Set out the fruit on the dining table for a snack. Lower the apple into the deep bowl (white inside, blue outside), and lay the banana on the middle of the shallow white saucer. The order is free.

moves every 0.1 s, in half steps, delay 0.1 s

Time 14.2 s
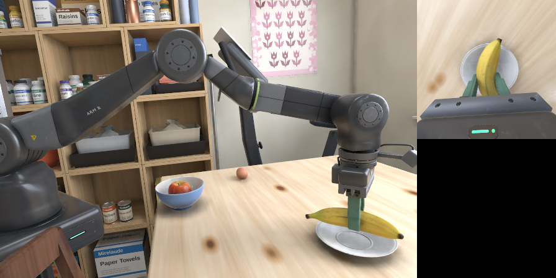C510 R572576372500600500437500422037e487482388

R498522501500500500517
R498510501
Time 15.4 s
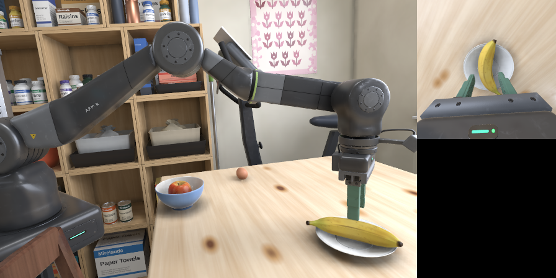C510 R572566372500600500437500422055e485477388

R465436502500500500533
R467460502
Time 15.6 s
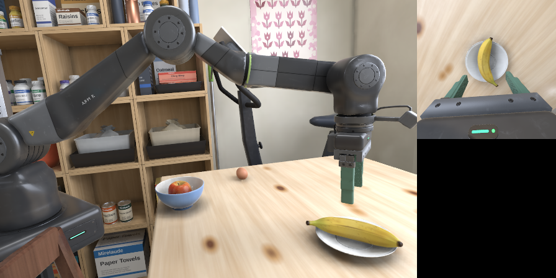C510 R568556372500600500437500422094e481469388

R479482501
hold
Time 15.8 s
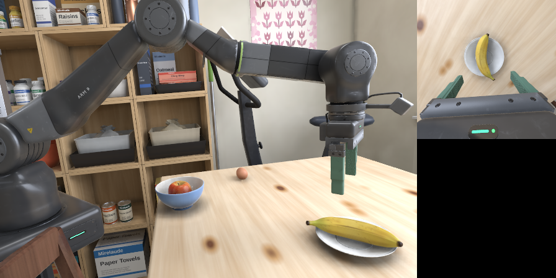C510 R565551373500600500437500422110e478463388

hold
hold
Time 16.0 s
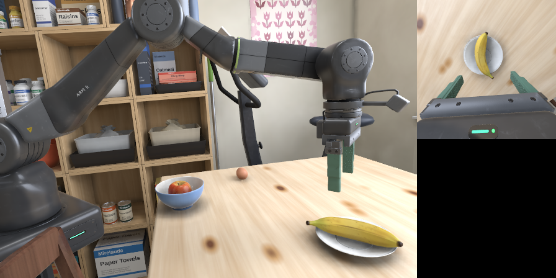C510 R564551373500600500437500422110e478462388

hold
hold
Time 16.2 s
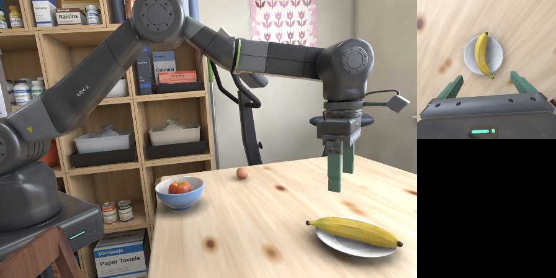C510 R564551373500600500437500422110e478463388

hold
R497498499
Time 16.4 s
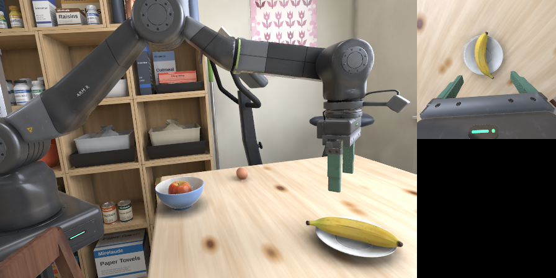C510 R564551373500600500437500422110e478463388

hold
hold
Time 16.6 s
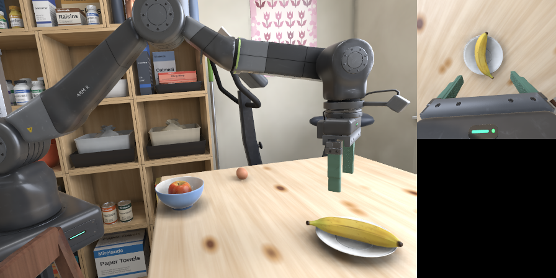C510 R564551373500600500437500422110e478463388

hold
hold
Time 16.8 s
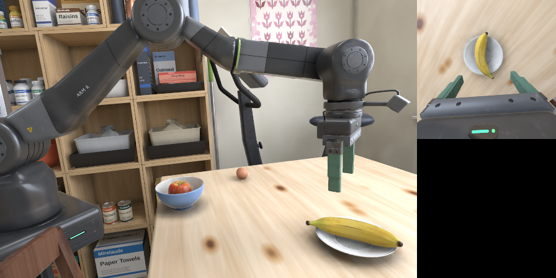C510 R564551373500600500437500422110e478463388

done
